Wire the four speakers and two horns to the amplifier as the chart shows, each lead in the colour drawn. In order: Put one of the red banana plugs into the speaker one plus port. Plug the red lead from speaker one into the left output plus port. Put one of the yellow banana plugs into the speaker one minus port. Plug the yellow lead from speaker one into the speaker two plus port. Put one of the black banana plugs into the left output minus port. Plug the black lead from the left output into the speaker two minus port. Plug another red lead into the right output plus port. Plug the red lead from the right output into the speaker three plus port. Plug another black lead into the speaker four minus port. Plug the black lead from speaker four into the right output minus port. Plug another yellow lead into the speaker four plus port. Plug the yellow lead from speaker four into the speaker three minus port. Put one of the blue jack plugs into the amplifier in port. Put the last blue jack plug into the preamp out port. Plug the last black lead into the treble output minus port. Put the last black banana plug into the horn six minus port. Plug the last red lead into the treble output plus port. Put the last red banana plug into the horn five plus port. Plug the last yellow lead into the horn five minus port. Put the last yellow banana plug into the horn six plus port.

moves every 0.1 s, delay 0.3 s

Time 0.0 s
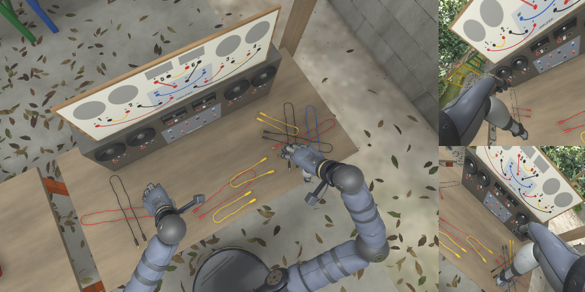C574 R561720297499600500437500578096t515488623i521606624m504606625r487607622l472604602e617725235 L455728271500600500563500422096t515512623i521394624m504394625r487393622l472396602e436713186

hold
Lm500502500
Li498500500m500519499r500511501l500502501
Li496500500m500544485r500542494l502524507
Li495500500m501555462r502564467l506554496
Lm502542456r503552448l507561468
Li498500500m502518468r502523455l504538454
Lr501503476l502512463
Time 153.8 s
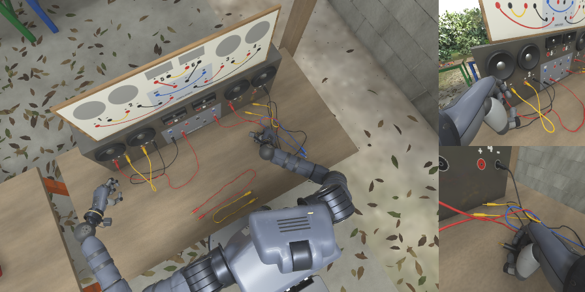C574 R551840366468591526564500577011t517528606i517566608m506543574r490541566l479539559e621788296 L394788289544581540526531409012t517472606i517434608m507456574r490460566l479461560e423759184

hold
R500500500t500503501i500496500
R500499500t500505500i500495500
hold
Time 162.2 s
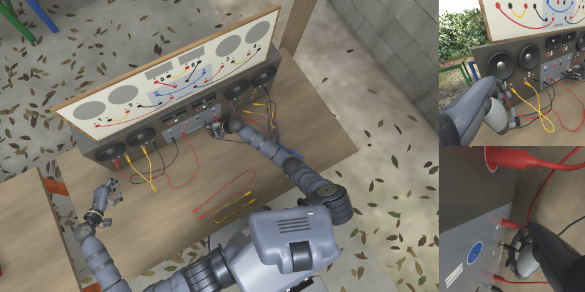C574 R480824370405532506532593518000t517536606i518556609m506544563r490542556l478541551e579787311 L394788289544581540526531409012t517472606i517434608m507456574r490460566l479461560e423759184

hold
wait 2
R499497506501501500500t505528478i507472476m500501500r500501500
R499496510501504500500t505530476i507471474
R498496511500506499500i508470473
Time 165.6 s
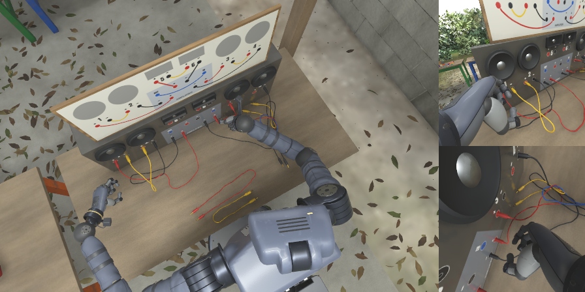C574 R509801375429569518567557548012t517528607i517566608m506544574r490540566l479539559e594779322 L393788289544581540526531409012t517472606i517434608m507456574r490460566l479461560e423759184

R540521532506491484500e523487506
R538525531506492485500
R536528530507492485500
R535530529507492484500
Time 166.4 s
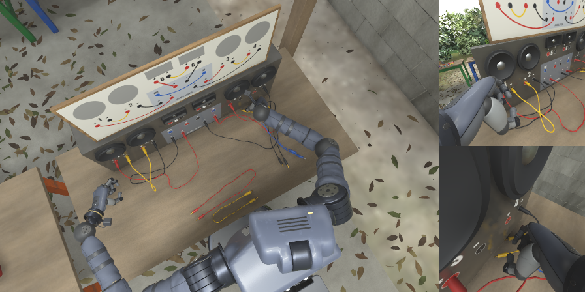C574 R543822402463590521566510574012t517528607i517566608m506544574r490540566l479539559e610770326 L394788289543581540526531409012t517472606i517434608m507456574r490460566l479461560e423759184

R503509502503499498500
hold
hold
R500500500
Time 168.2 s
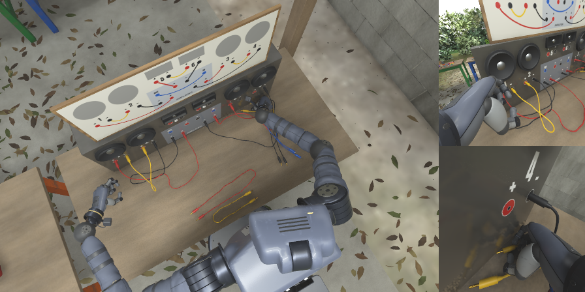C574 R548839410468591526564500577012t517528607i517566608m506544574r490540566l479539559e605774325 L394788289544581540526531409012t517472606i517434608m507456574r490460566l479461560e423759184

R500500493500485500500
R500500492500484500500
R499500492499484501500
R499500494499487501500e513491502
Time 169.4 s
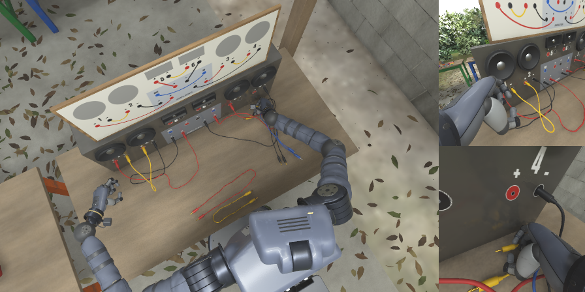C574 R547840404461591513534501594012t517528607i517566608m506544574r490540566l479539559e616769325 L394788289544581540526531409012t517472606i517434608m507456574r490460566l479461560e423759184

R500500497504483498500t500502500i500498500m500499500r501500500l500500501
R499499497506480498500t500508497i501492497m500500499r500500499l500500499
R500499497506479498500t501512495i502489495m500500497r500500497l500500497
R500500497506480498500t501511495m500500497l501500497
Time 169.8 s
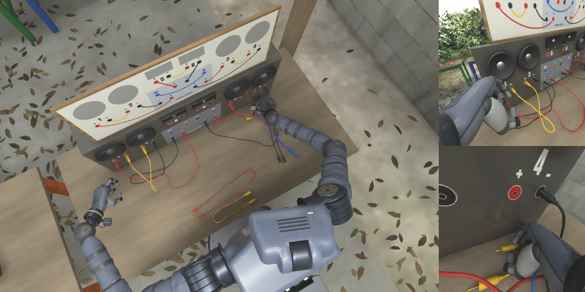C574 R547840404462592511520496598007t518532606i518563607m506544573r490540566l479539559e618768325 L394788289544581540526531409012t517472606i517434608m507456574r490460566l479461560e423759184

R501500498505485499500t501507497i501493497m500500497r500500497l501500497
R500500498503490500500t500503499i501496499m500500497r500500497l501501498
R501500499501495500500t499502500i500497500m500500497l500500498
Rt499501500i500498500m500500497r500500497l500500498
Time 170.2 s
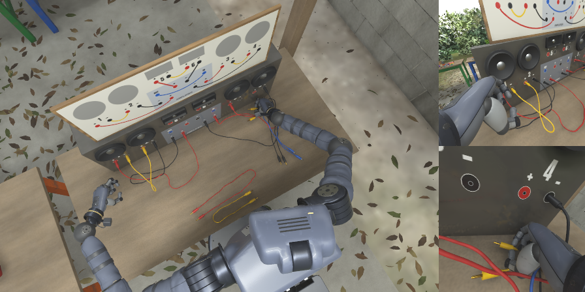C574 R546839403462592509494488599000t519537604i519559606m506543571r490540563l479539557e622764326 L394788289544581540526531409012t517472606i517434608m507456574r490460566l479461560e423759184

Ri500498500m500500497l500500498
Rt500501500m500501498r500501498l500501499
Ri500499500m500501500r499502500
Rt499500500m500500501l500501501
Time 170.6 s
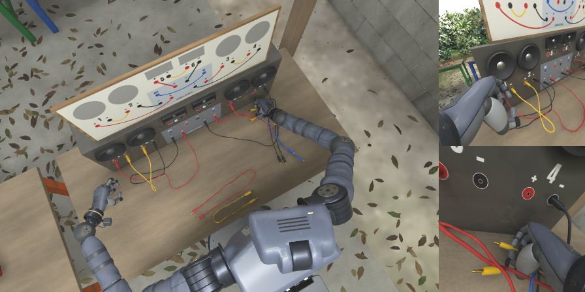C574 R547839402461592508488486598000t518536605i518559607m506544567r490540559l479539554e622763326 L394788289544581540526531409012t517472606i517434608m507456574r490460566l479461560e423759184

Rt500498500i500501500m500500503r500500502l500500502
Rt499495501i499504501m500498504r500499504l500499504
Rt499493501i499506501m500498505r500500504l500499503
R499501500t499493501i499506500m500499504r500500504l500500503
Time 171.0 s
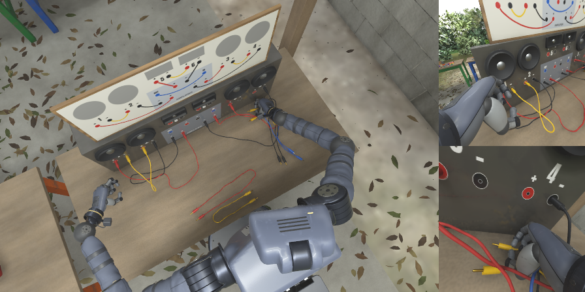C574 R547839402461592508488486598000t518536606i518559607m506544567r490541559l478541554e622763326 L394788289544581540526531409012t517472606i517434608m507456574r490460566l479461560e423759184

Rt500494501m500501504l500500502
R500501500r500500502
Rt500496500r500500502
R500501500t499497500l501500501
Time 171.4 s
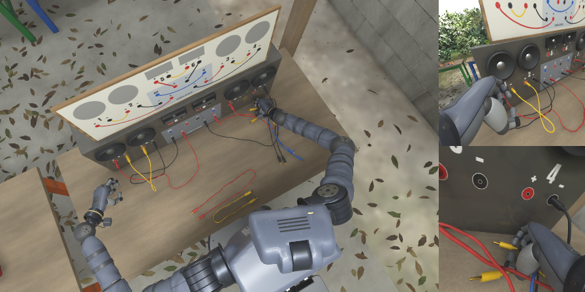C574 R546839402461592508488486598009t518530606i518564607m506543572r490541564l478540558e622764326 L394788289544581540526531409012t517472606i517434608m507456574r490460566l479461560e423759184

R499501500
R498501499499501500500
R496501498498501500500i500501501
R494502497498501500500t499499501
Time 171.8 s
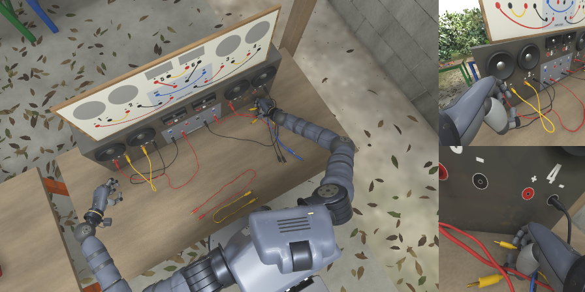C574 R546839402461592508488486598012t518527606i518565607m506543574r490541566l479540559e622763326 L394788289544581540526531409012t517472606i517434608m507456574r490460566l479461560e423759184

R495502498499501500500t500500501
R496502499499501500500
R497502499
hold
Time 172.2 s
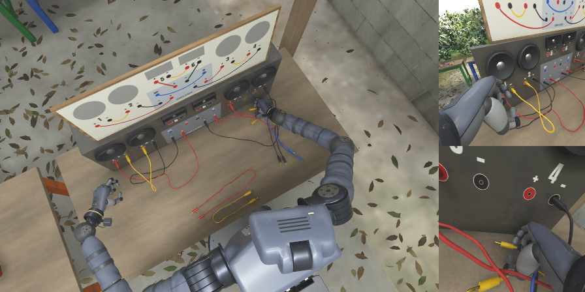C574 R545839401462592507490489599013t517527606i517566608m506543574r490541566l479540559e621764326 L394788289544581540526531409012t517472606i517434608m507456574r490460566l479461560e423759184

Rt501500501
Ri500500499
hold
R497502499499500500500
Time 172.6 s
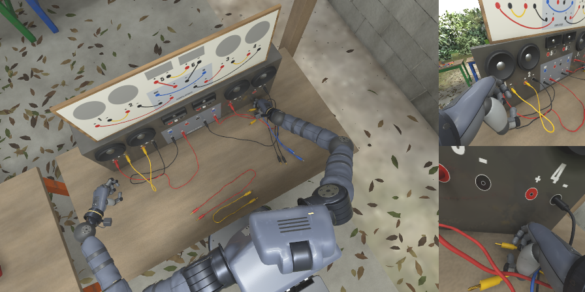C574 R545839401462592506491489599012t517528606i517566608m506543574r490541566l479540559e621764326 L394788289544581540526531409012t517472606i517434608m507456574r490460566l479461560e423759184

R496501498
R495501498499500500500
R496501499499500500500
R497501499e498497504
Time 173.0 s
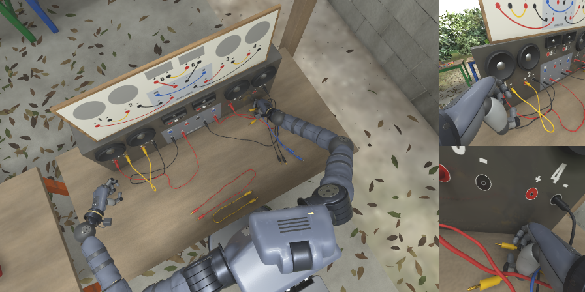C574 R544839401462592506491490599011t518529606i517565607m506543574r490541566l479540559e621764327 L394788289544581540526531409012t517472606i517434608m507456574r490460566l479461560e423759184

Re499497503
hold
Ri500501501
Rt500503500i500497500
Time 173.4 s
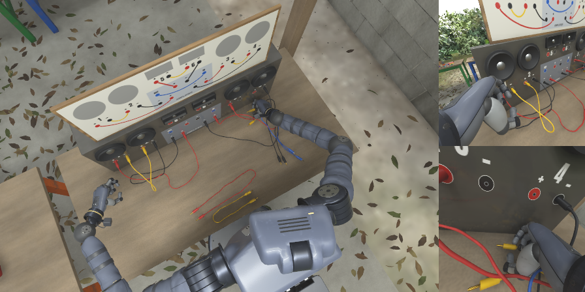C574 R543839400462592505491491599011t518529606i517565607m506543574r490541566l479540559e621763327 L394788289543581540526531409012t517472606i517434608m507456574r490460566l479461560e423759184

R499500500t500504500i501495500
R499498500t500504500
Rt500503500i501495500
Ri500495500
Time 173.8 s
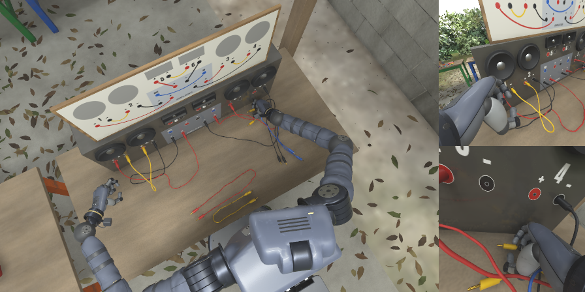C574 R543839400461592505491491599008t518531606i518563608m506543574r490541566l479540559e621763327 L394788289544581540526531409012t517472606i517434608m507456574r490460566l479461560e423759184

Rt500502500i500495500
Rt500502500i499500500
Rt501508495i502491495m500500499r500500498l500500499
Rt502518489i504482488m500500497r500500497l500500497
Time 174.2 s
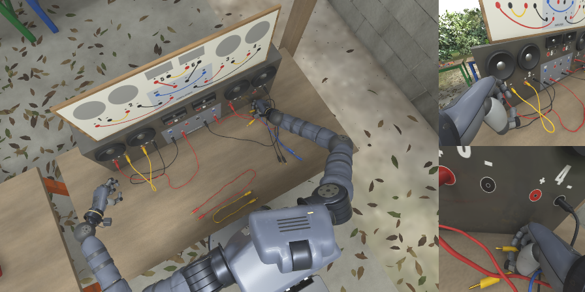C574 R543839400462592505491491599003t518534607i518559608m506543574r490541566l479540559e621763328 L394788289544581540526531409012t517472606i517434608m507456574r490460566l479461560e423759184

Rt503524483i506476482
Rm500500497r500500497
Rt503524483i506477482m500500497r500500497l501501498
Rt503524483i506476482m500500497l501501498
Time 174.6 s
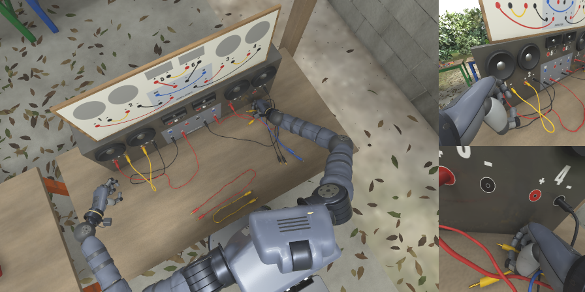C574 R543839400462592505491491599000t518535606i519557608m507543572r490541564l479540558e621763327 L394788289544581540526531409012t517472606i517434608m507456574r490460566l479461560e423759184

Rm500500497r500500497l501501498
Rt503525482m500500497l500500498
Ri506475480m500500497r500500497l500500498
hold
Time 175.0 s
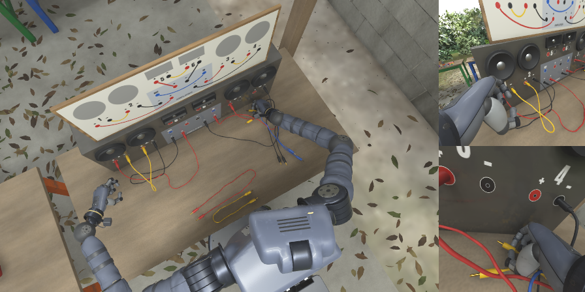C574 R543839400462592505491491599000t519536606i518556609m507544568r490541560l479541554e621763327 L394788289544581540526531409012t517472606i517434608m507456574r490460566l479461560e423759184

Rm500500497r500501498l500501498
hold
hold
Rm500501499r499501499
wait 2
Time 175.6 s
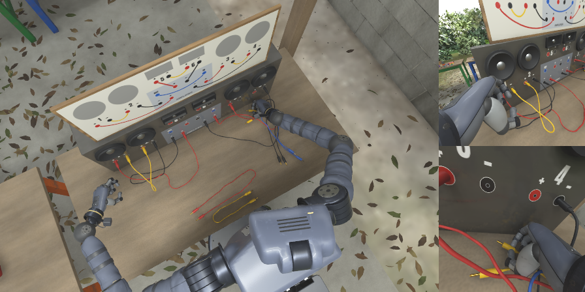C574 R543839400462592505491491599000t519536606i518556609m507545563r490542556l478542551e621763327 L394788289544581540526531409012t517472606i517434608m507456574r490460566l479461560e423759184

Rm500501500r500501499l500500499
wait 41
R501494499
R502488496500502500500
R503480494499509501500
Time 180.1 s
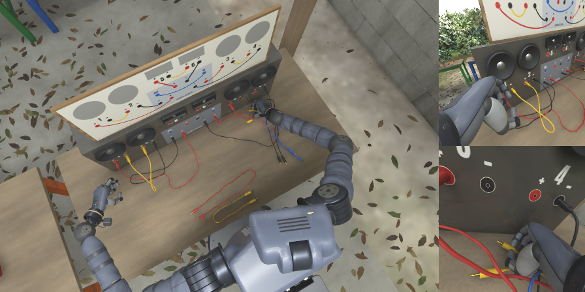C574 R543839400462592505491491599000t519536606i518556609m507545563r490543556l478542551e621763327 L394788289544581540526531409012t517472606i517434608m507456574r490460566l479461560e423759184

R504474491498516501500
R507469490498522502500
R508469490497526503500
R508471491497528503500e500501499
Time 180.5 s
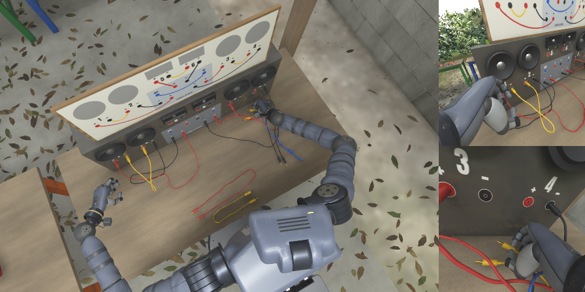C574 R544831398461592508504493600000t519536606i518556609m507545563r490543556l478542551e625762326 L394788289544581540526531409012t517472606i517434608m507456574r490460566l479461560e423759184

R508474493497530503500e494503502
R507478496498531503500e487507503
R505482498498531504500
R503486502499531504500
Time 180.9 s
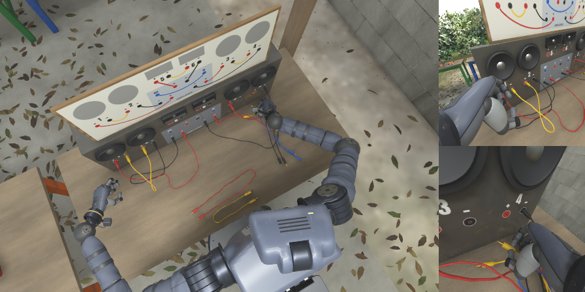C574 R548818394463591520544498590000t519536606i518556609m507545563r490543556l478542551e626763324 L394788289544581540526531409012t517472606i517434608m507456574r490460566l479461560e423759184

R500491506499531504500
R497496512499528503500
R494500515500523503500
R493503515500513502500e474502508
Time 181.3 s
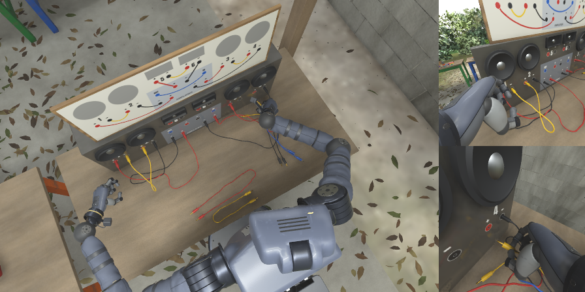C574 R550811396471589536582504557000t519536606i518556609m507545563r490543556l478542551e616768326 L394788289543581540526531409012t517472606i517434608m507456574r490460566l479461560e423759184

R494504512e485498507
R497502507
hold
hold
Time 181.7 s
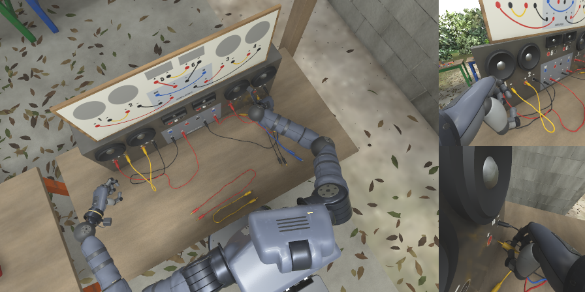C574 R548812402475588540590506542000t519536606i518556609m507545563r490543556l478542551e605770329 L394788289544581540526531409012t517472606i517434608m507456574r490460566l479461560e423759184

hold
hold
hold
R499499500500499500500
R497499501500496500500
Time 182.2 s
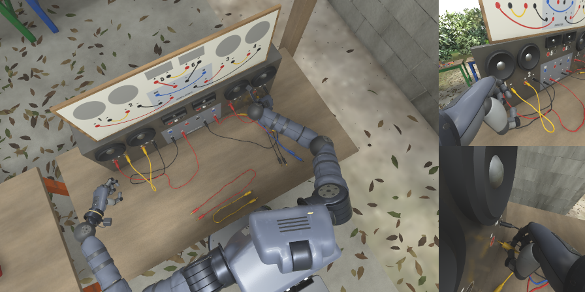C574 R547813403475588540590506543000t519536606i518556609m507545563r490543556l478542551e604770329 L394788289544581540526531409012t517472606i517434608m507456574r490460566l479461560e423759184

R496499502501495500500
R498499503
R498500504
R498499504
R498498504501500501500
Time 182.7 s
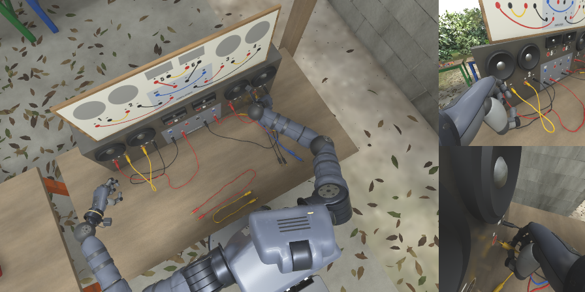C574 R546812403473588540588505547000t519536606i518556609m507545563r490543556l478542551e605769329 L394788289544581540526531409012t517472606i517434608m507456574r490460566l479461560e423759184

R499497504502500501500
R500495503503500501500
R500495502503500502500
hold
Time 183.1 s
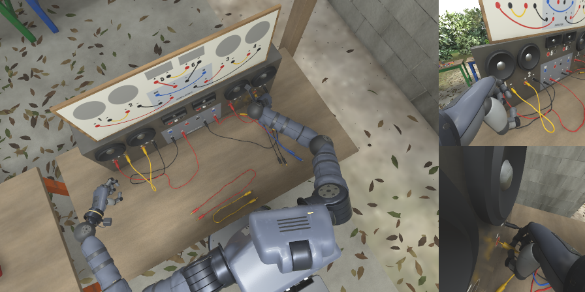C574 R545812405473587541588505547000t518536606i518557609m507545563r490543556l478542551e604769330 L394788289544581540526531409012t517472606i517434608m507456574r490460566l479461560e423759184

hold
hold
hold
R499496502502502501500t505528478i507472476
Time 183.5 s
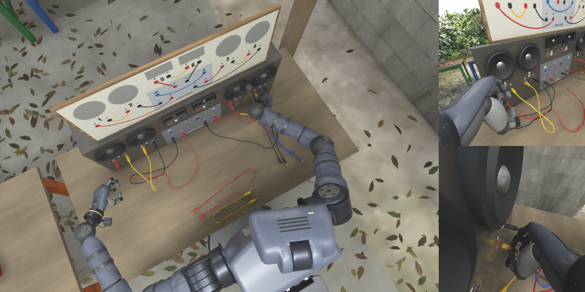C574 R546811406471586543588506547000t518536607i518557609m507545563r490543556l478542551e604769329 L394788289544581540526531409012t517472606i517434608m507456574r490460566l479461560e423759184

R498495504504503502500t505530475i508471473
R497496506505504502500i508470473
R495497507505505502500i508470472
R495497507503505501500
